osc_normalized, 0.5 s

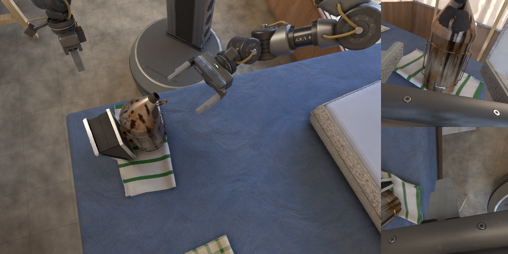R 531 -36 93, 31 28 -91, -46 -79 -41, 0. L 482 310 172, 93 -36 -7, -36 -93 0, 110. Camera 772 462 803, -32 -14 -94, -49 87 4

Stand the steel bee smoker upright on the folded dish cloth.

done
